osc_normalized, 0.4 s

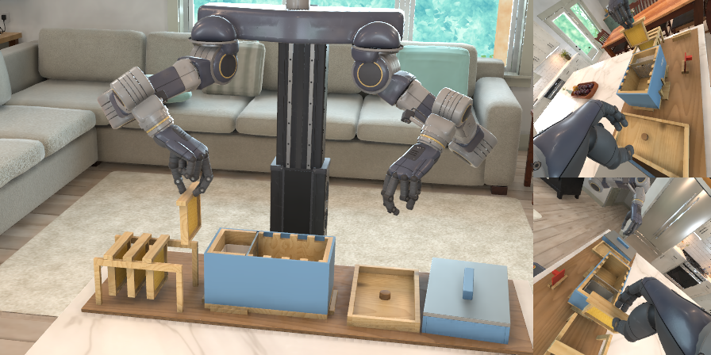R 569 -139 262, 0 -1 -100, -1 100 -1, 15, tips 15 32 124, 23 62 125, 7 62 125, -10 41 57, -22 41 51. L 449 296 215, 0 0 -100, -71 70 0, 32, tips 15 -23 124, 24 -70 125, 7 -71 125, -10 -40 66, -22 -39 60. Base. Camera 2057 288 792, -94 -17 -31, -18 98 1

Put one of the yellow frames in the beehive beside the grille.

[-0.107, 0.532, 0.023, 0.014, 0.005, 0.000, 0.99, 0.000, 0.000, 0.000, 0.000, 0.000, 0.000, 0.000, 0.000, 0.000, 0.000, 0.000, 0.000, 0.000, 0.000, 0.000, 0.000, 0.003, -0.001, 0.000, 0.000, 0.000, 0.33, 0.000, 0.000, 0.000, 0.000, 0.000, 0.000, 0.000, 0.000, 0.000, 0.000, 0.000, 0.000, 0.000, 0.000, 0.000, 0.000, 0.000, 0.000]
